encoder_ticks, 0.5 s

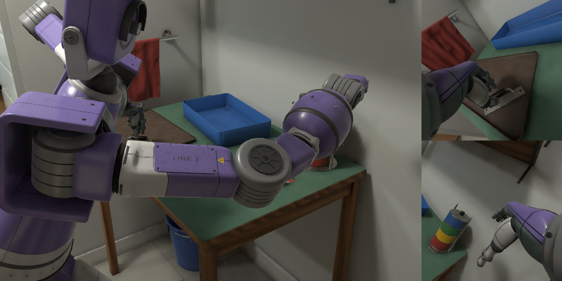R joints 107 1 -62 58 79 -35 -15, 674 198 1065, 30 49 -82, 43 70 57, 96, tips 15 -12 123, 21 106 124, 4 106 125, -13 107 122. L joints 85 140 -117 131 5 -41 126, 83 585 847, 3 10 -99, -24 -96 -10, 21, tips 16 -29 125, 24 -65 125, 6 -65 125, -10 -40 66. Torso joints 391. Base. Camera 275 -794 1461, 4 90 -43, 100 -6 -2
3267,2063,1345,2704,2944,1647,1877,96,15,-12,123,21,106,124,4,106,125,-13,107,122,3014,3643,714,3536,2103,1584,3482,21,16,-29,125,24,-65,125,6,-65,125,-10,-40,66,391,0,0,2048

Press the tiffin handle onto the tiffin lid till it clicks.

3267,2062,1344,2703,2944,1646,1877,96,15,-12,123,21,106,124,4,106,125,-13,107,122,3039,3625,687,3523,2086,1573,3488,0,16,-43,121,23,-54,124,5,-56,123,-9,-40,65,390,0,0,2048
